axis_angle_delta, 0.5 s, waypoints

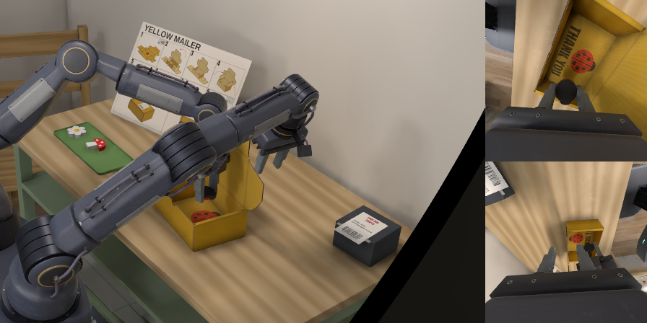R 596 -222 244, 3 34 -94, -100 10 0, 40. L 523 -91 120, 0 0 -100, 97 23 0, 39. Base. Camera -441 -1342 1161, 56 65 -51, 78 -62 7

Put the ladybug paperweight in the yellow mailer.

right position: 0.0 0.0 0.0
left position: 0.2 -1.0 -3.6; rotation: -0.22 -0.80 0.55 0.3; gripper: 0.0
base: 0.0 0.0 0.0
